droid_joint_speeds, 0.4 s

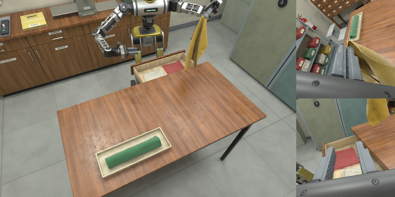R joints 37 54 -35 85 -35 76 -84, 449 -185 1000, -3 100 -9, 100 3 0, 37. L joints 90 44 -39 71 -82 72 -75, 604 237 1303, 65 -69 -32, -61 -21 -77, 2. Torso joints 392. Base. Camera 1638 -331 1845, -64 13 -76, 19 98 1

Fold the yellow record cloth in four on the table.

[0.00, 0.01, 0.01, 0.00, 0.01, 0.01, 0.00, 0.66, 0.06, -0.24, -0.05, -0.15, 0.00, -0.02, -0.07, 1.00, 0.000, 0.004, 0.000, 0.147]
